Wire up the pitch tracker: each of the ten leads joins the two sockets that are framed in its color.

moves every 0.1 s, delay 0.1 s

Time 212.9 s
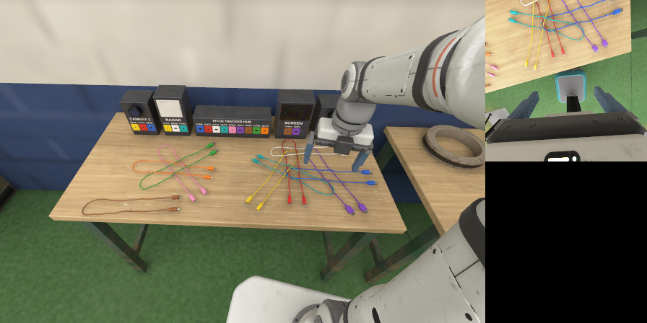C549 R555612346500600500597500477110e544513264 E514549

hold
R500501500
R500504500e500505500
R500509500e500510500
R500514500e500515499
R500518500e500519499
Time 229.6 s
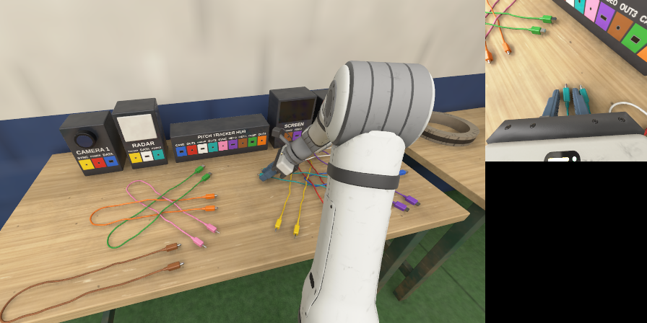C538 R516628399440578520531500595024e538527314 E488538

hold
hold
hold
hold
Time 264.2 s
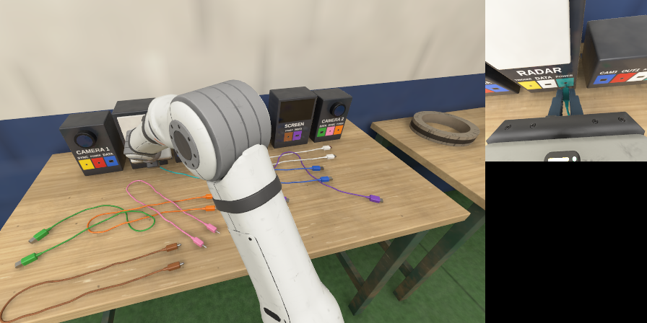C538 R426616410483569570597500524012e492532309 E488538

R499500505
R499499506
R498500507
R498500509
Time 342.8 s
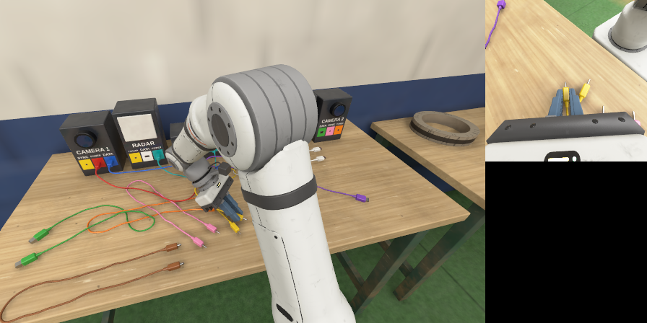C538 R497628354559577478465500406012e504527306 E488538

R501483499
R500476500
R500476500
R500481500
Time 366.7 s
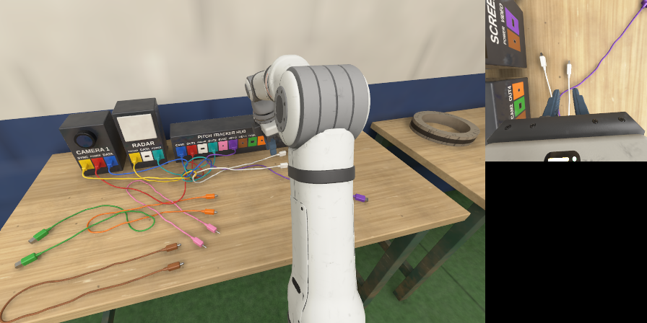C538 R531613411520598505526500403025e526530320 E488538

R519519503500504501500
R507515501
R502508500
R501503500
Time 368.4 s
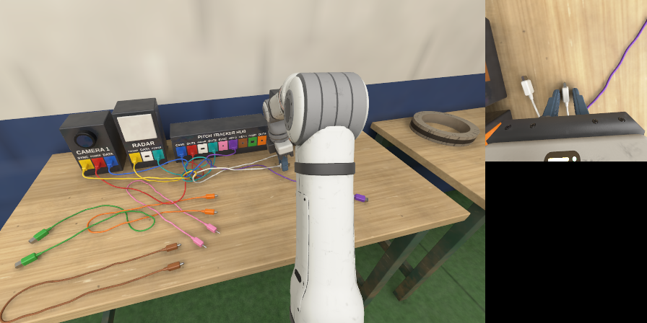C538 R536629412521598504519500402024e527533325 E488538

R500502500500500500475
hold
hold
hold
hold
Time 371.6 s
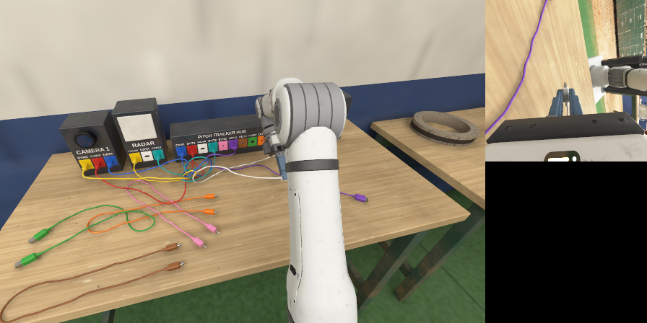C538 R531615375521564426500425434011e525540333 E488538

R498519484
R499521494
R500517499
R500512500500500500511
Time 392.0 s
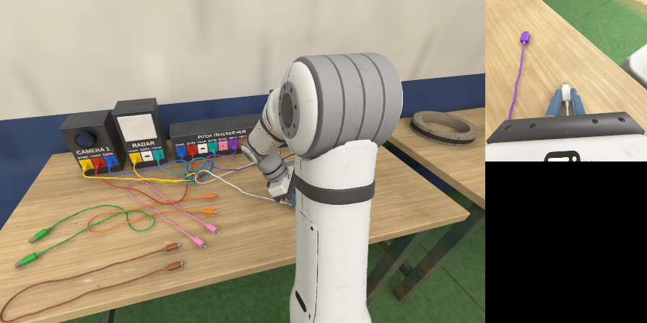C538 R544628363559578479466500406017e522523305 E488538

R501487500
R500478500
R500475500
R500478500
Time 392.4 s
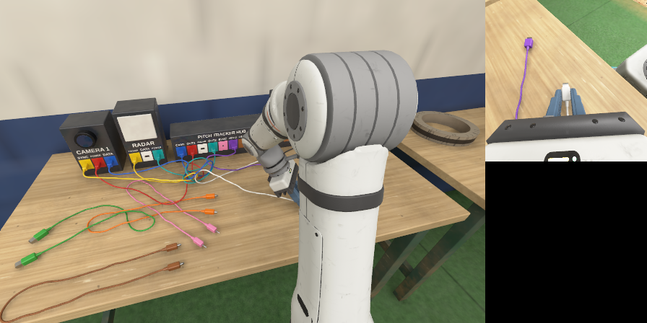C538 R544620363559578479466500406017e523521300 E488538

R500486500
R500494500
hold
hold
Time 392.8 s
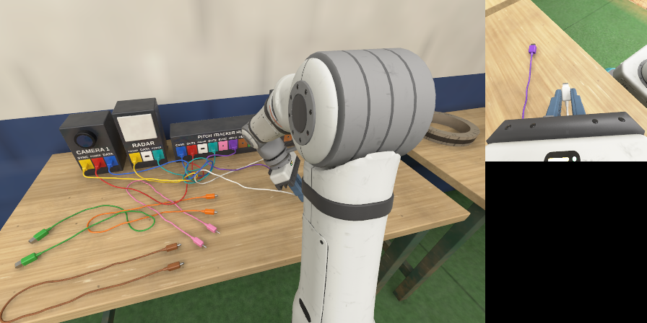C538 R544616363559578479466500406017e524521298 E488538

R493494505500496499500
R485487510500491499500
R472481517500483500500
R463478523500476500500
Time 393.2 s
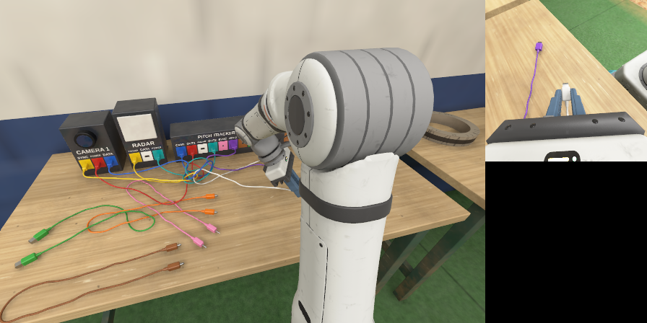C538 R537612367562577487479500402017e522520297 E488538

R459481526500471500500
R460487526500470501500
R462493525500469501500
R463496523500468500500
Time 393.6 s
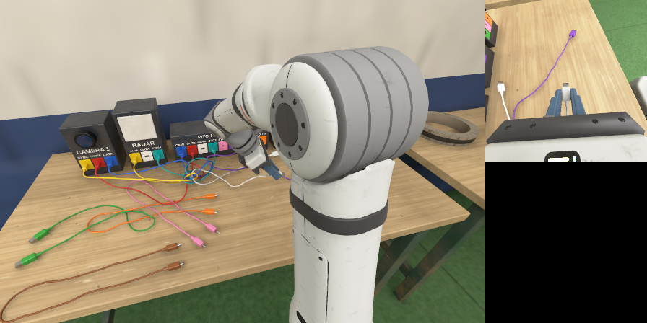C538 R518605379561577518529500404017e518520293 E488538

R464499522500468500500
R465500521500469501500
R466500522500469501500
R466500521501469501500
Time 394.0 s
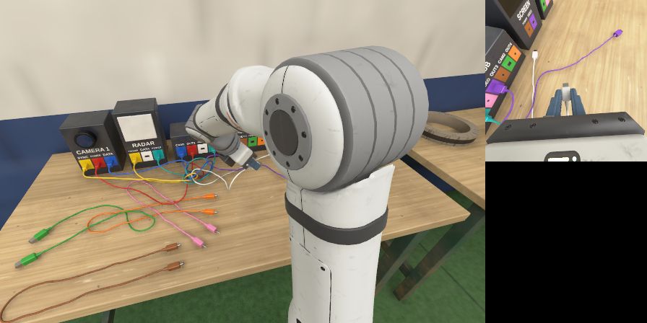C538 R505605387549578540565499424017e517519291 E488538

R466500521501469501500
R466500521500469501500
R465500522500468500500
R463501523500468500500
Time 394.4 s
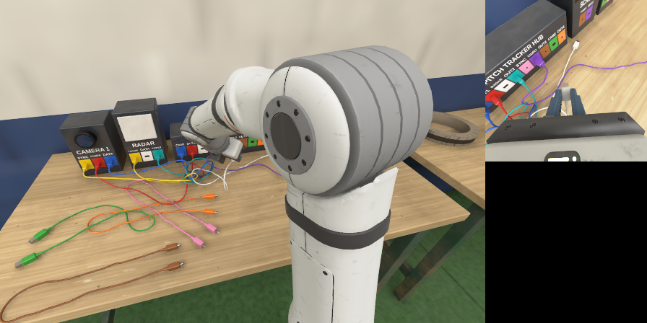C538 R488605398522578559594499467017e517519290 E488538

R461501525500469501500
R460503526500470501500
R459507527501471501500
R461512527501474501500
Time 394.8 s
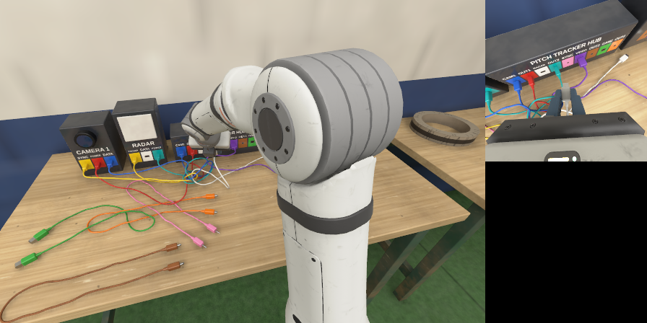C538 R471607409494578563599499510017e514521297 E488538

R473519523500482501500
R486524517500489501500
R494520512
R498513509500499500500
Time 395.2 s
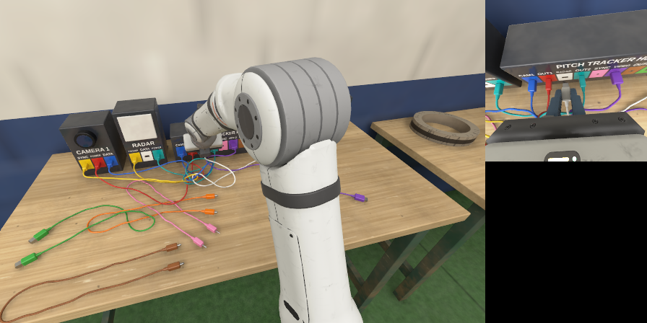C538 R465615415485578561597500524017e510525307 E488538

hold
R501502501
hold
hold
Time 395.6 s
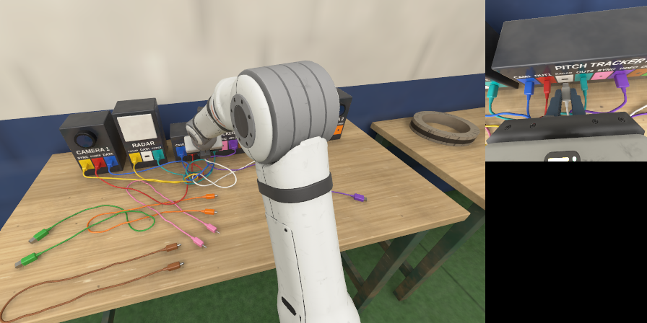C538 R465617417485578561597500524017e510526308 E488538

hold
hold
R499500501499500500500
R498500503498500499500
R498500504
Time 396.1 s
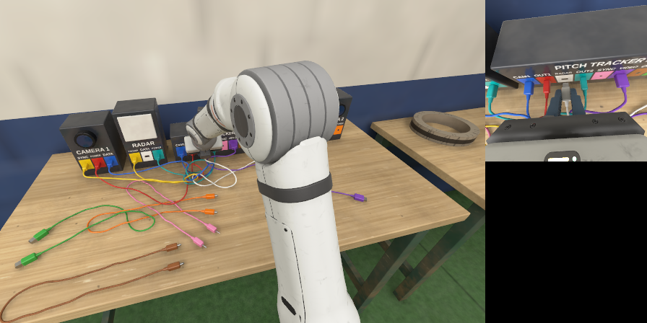C538 R464617417485579560597500524017e509527309 E488538

R499499505
R499499505
R499500505
R499500505
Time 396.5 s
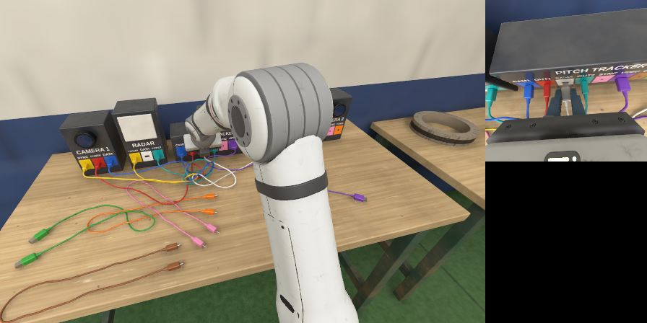C538 R464617419486579560597499524017e509527311 E488538

R499501505
R498501507
R498501508501500500500
R498501509502500501500
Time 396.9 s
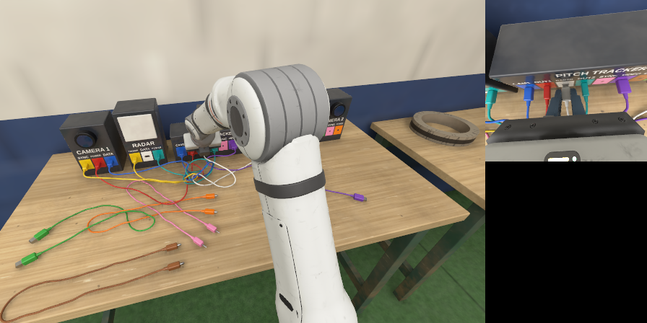C538 R463617420486579559597499524017e508528312 E488538

R497502510
R497501510
hold
hold
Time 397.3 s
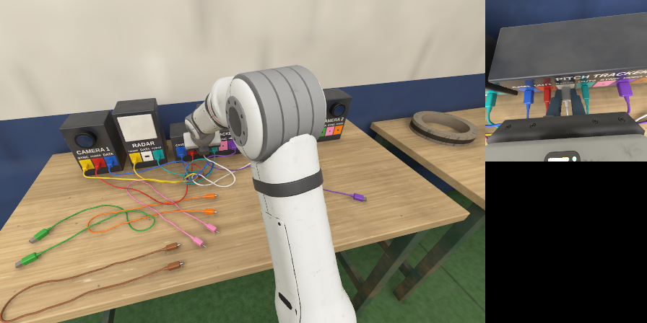C538 R463617422485579560597500524017e508529313 E488538

R499501503
R500500500501500500500
hold
hold
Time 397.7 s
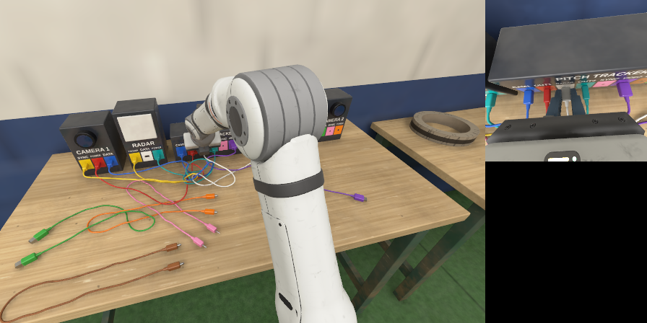C538 R463617421485579560597500524017e508528312 E488538

R500500500500500500510
hold
hold
hold
R501499499
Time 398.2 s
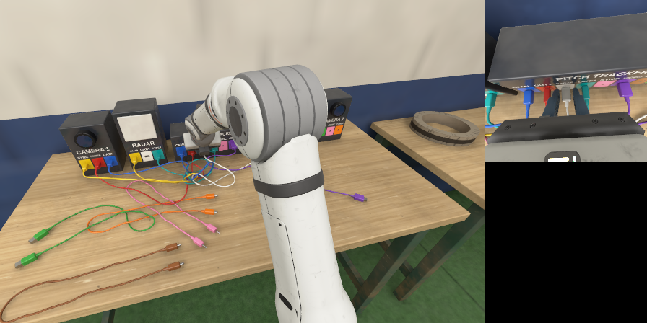C538 R463617421485579560597500524027e508528312 E488538

R502492495
R507484490
R522481481500504500500
R538483476501508500518
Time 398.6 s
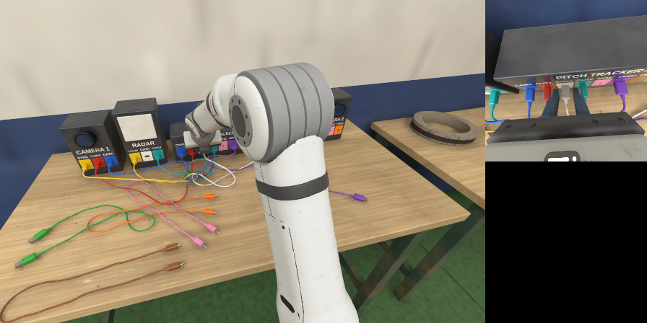C538 R466613418486578560597500523027e512525306 E488538

R551489480502511501500
R559496489503514501500
R562500501503517500500
R561500509503518499500
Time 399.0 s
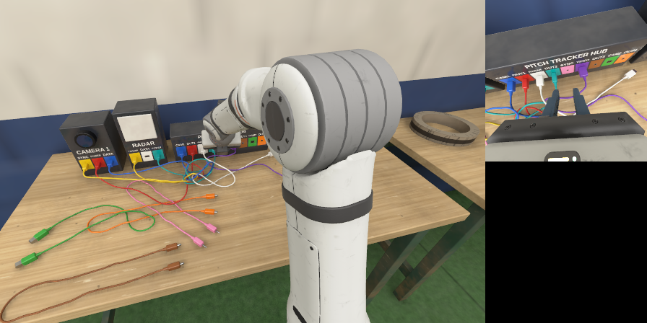C538 R488609411496576565600500506027e519520296 E488538

R560502516503518499500
R559503522503518499500
R553505530503517499500
R546508536503515499500
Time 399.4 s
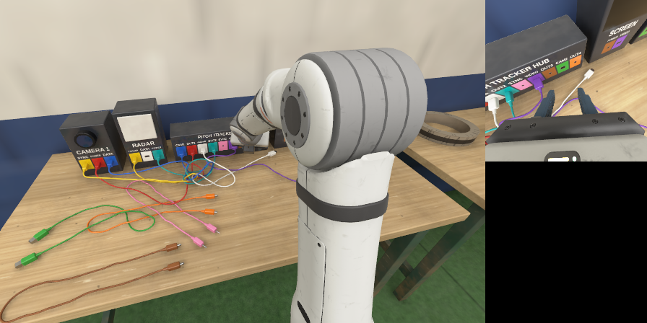C538 R513610419514573567598500480045e522522302 E488538

R534514535502512499500
R524517529501508500500
R512516518501504500500
R505513508
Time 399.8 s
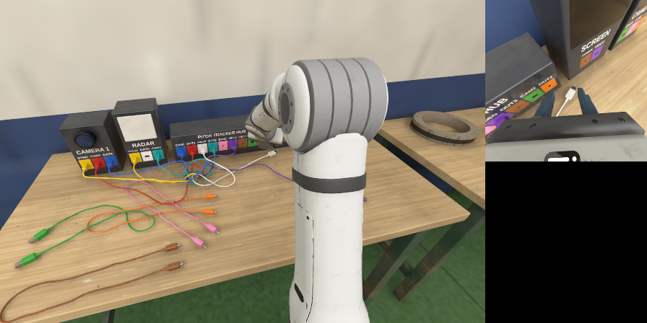C538 R527616432524572566594500465045e523527314 E488538

R500507502
R500503500
hold
hold
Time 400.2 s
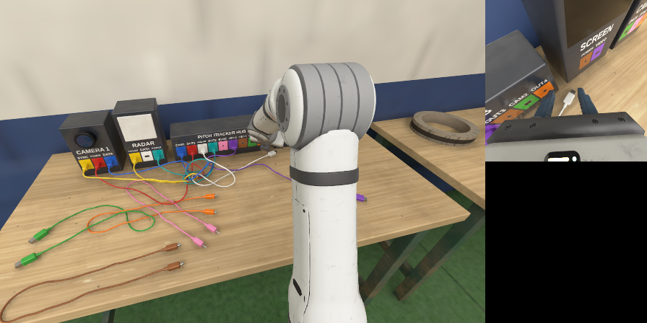C538 R527618433525571566594500465045e523528316 E488538

hold
R501504500500501500500
R503509499500502500500
R503514499500503499500
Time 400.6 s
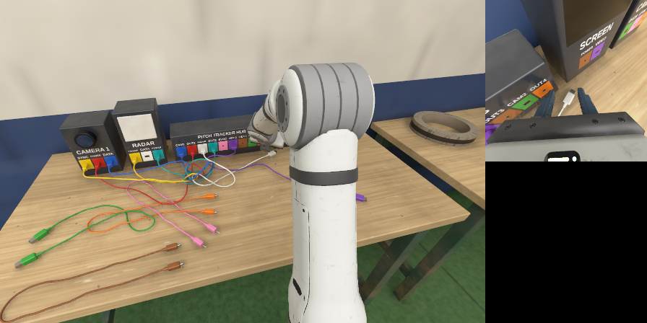C538 R528621433526571566593500463045e523528317 E488538

R503516498500503499500
R502516499500502500500
R501513499
R501508499
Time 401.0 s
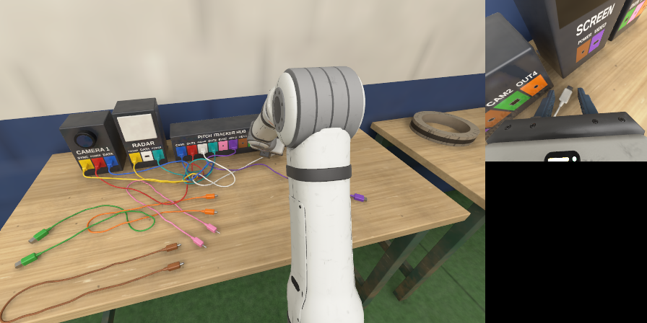C538 R529627432528571565592500461045e522530320 E488538

R500505500
hold
hold
hold
R500503500500500500460
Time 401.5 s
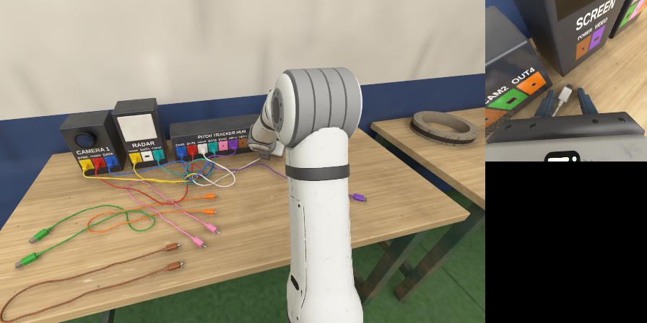C538 R529627432528570565592500461045e522531321 E488538

R500503500499500500460
R500503500499500501460
R501503500499500500460
R500503500500500500466
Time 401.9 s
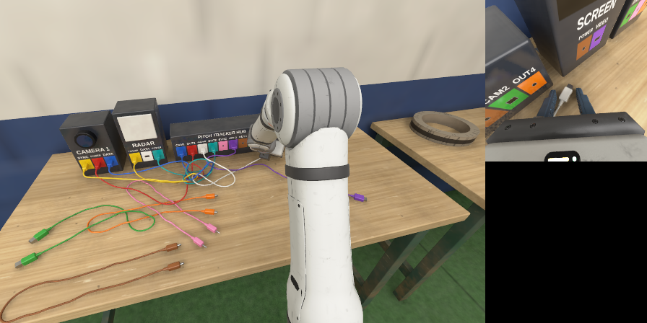C538 R529627432528570565592499461024e522531321 E488538

hold
hold
R501503500
R501500500
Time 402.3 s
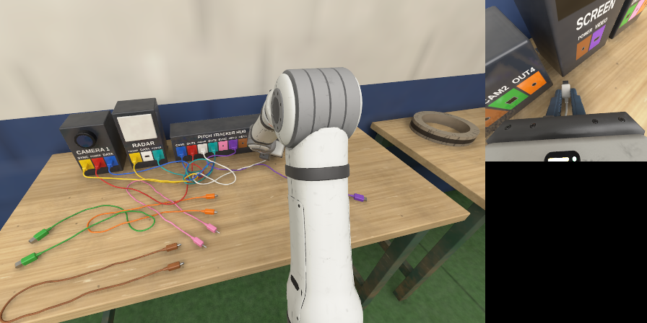C538 R529627432528570566592500460017e522531321 E488538

R501496500
R501488500
R500478500
R500474500
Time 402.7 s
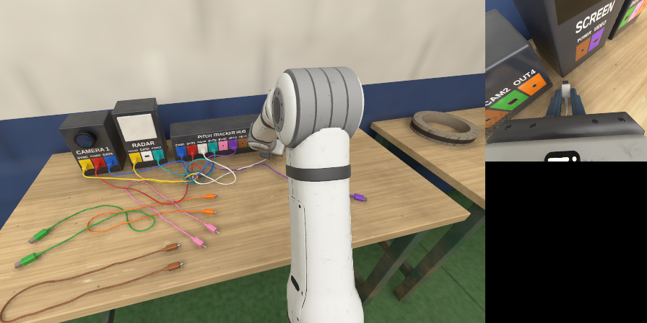C538 R529622432528571565592500460017e523529318 E488538

R500478500
R500485501
hold
hold
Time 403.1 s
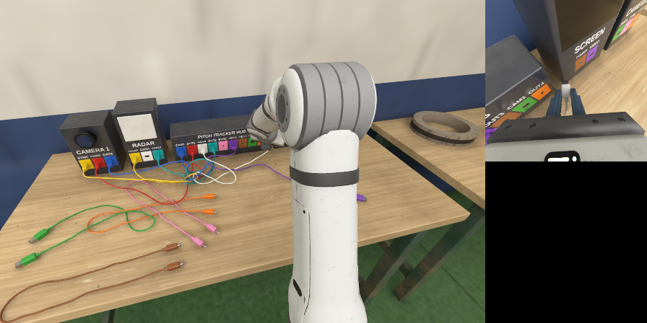C538 R529616432528571565592500460017e523528315 E488538

R500500500
hold
R498499498
R493497494
R486494489
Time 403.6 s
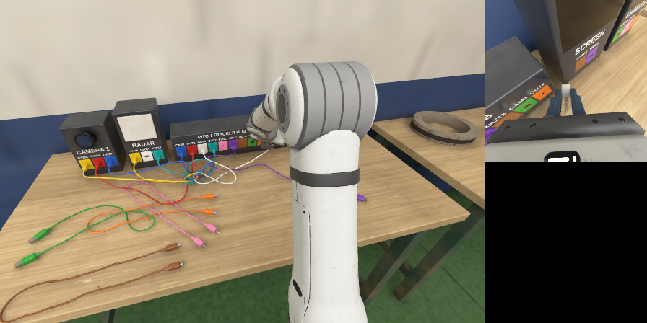C538 R528616432528571565592500460017e523527314 E488538

R479491483
R475489480
R473488479
R472489479
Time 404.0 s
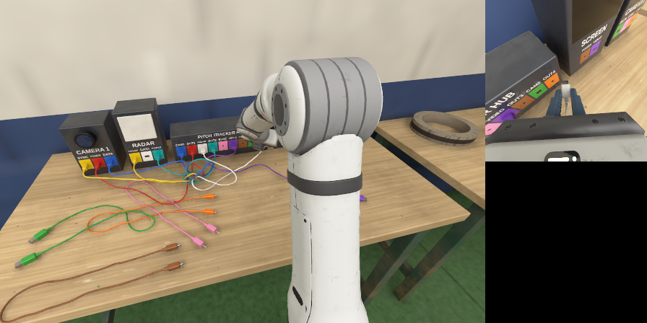C538 R519612425528570565592500460017e520524307 E488538

R472489478
R471490479500498500500
R470491481500496500500
R468492484500495500500
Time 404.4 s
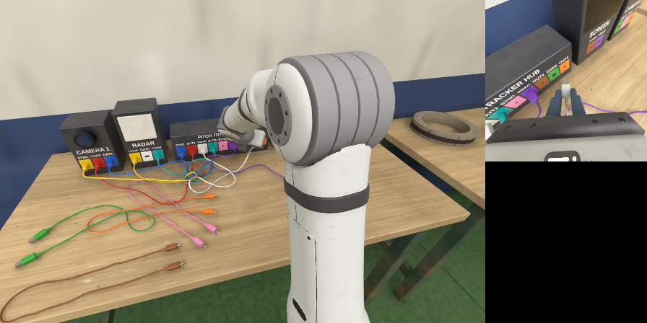C538 R505607415527570566593500463017e518522299 E488538

R467494486500494500500
R466497489500494500500
R464498493500493501500
R463500495500493501500
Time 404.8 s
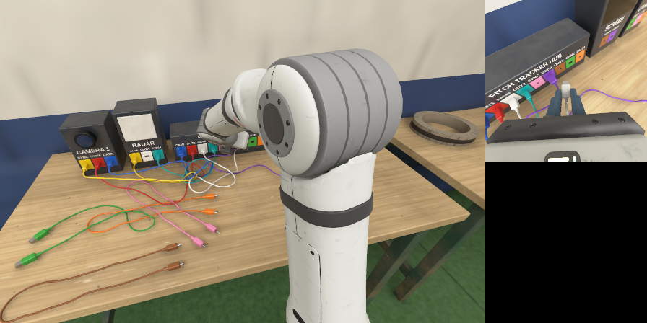C538 R490605410521570568596500471017e515521296 E488538

R463500495500492500500
R463500495500491500500
R464500495500491500500
R464500495500492500500
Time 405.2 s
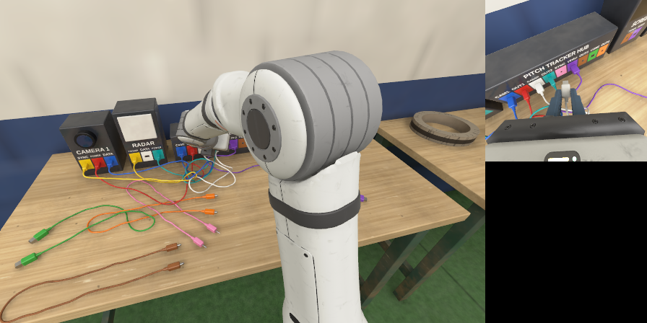C538 R476605408513570570598500482017e511522297 E488538

R463500495500491501500
R463500494500491501500
R464500494500491500500
R464500495500491500500
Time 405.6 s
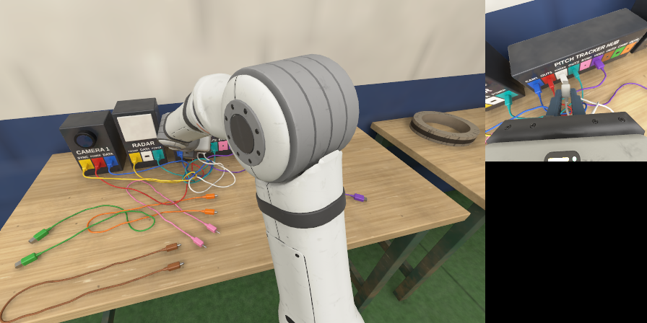C538 R460605406504570571600500494017e507523298 E488538

R464500495500491501500
R464500495500492501500
R463500495501492500500
R463501495500492500500
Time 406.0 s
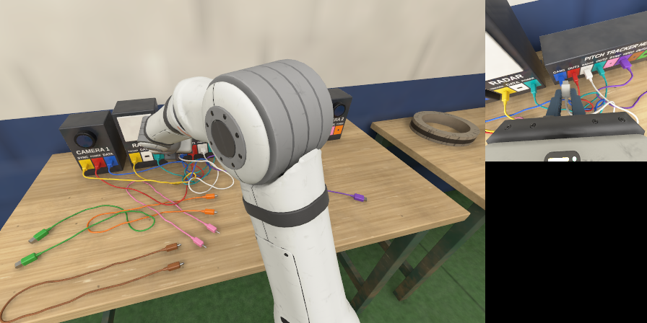C538 R445605404495570571600500507017e502525299 E488538

R463500494500492501500
R464502494500493501500
R464505495500493500500
R467509497500494500500
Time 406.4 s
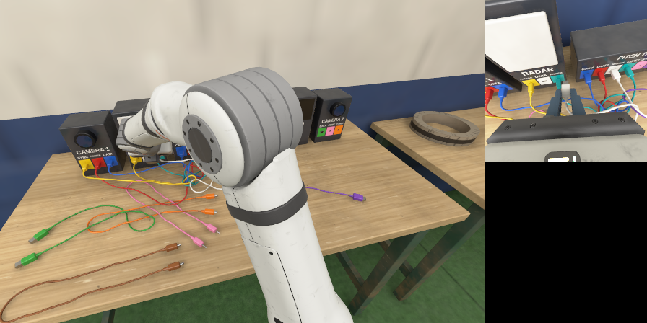C538 R427606401486570570598500519017e496527301 E488538

R472515500500495500500
R481519504
R490519506500498501500
R497515507
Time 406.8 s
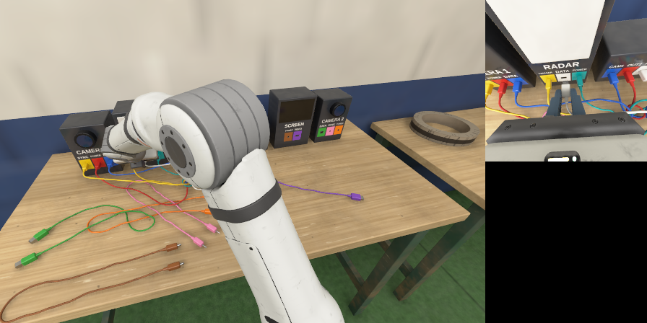C538 R418614402483570569597500524017e490532305 E488538

R500510506
R499505504
R500502502
hold
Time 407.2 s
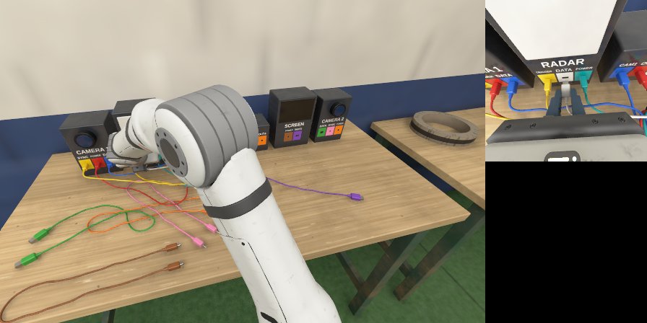C538 R418617404482570569597501525017e489533307 E488538

hold
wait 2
R499499502501501499500
R499499504
R498499505
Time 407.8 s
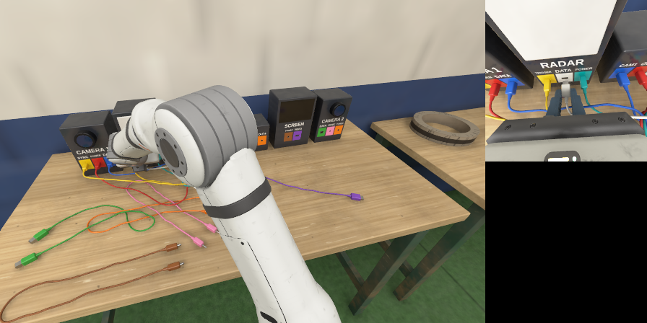C538 R418617405483570570597500524017e488534308 E488538

R499499505
R499500504
R499500505
R498500506
